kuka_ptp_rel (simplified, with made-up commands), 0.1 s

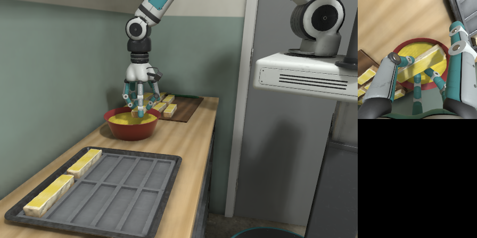R joints -26 38 104 0 38 6, 536 231 937, 0 -1 -100, 94 35 -1, 32, tips 0 -24 146, 96 -31 142, 15 20 146, -14 19 146, -96 -31 142. Torso joints 764. Base. Camera -24 903 1205, 49 -80 -34, -85 -52 2

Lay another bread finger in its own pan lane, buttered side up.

PTP_REL {A1 -2.45, A2 0.84, A3 -1.47, A4 -0.04, A5 0.53, A6 2.26}
GRIP(17.7)
